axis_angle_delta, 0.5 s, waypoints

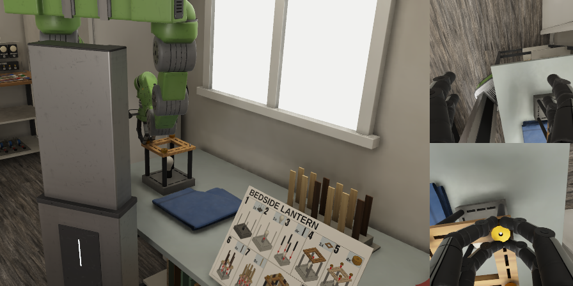R 471 89 204, 0 0 -100, 63 77 0, 1, tips 18 -12 146, 18 5 144, -18 10 145, -18 -4 144. L 470 423 340, 0 -1 -100, 75 -66 0, 126, tips 18 74 147, 18 -74 147, -18 -74 147, -18 74 147. Base. Camera -1096 -680 826, 90 27 -34, 29 -95 4

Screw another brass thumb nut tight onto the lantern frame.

right position: -0.1 0.0 0.1; rotation: -0.05 -0.41 0.91 0.2; gripper: 3.4; thumb: 0.0 -1.3 0.0; index: 0.0 2.1 0.3; middle: 0.0 1.5 0.1; ring: 0.0 -2.2 0.3
left position: 0.0 0.0 0.0; rotation: 0.78 0.11 -0.62 0.5
base: 0.0 0.0 0.0
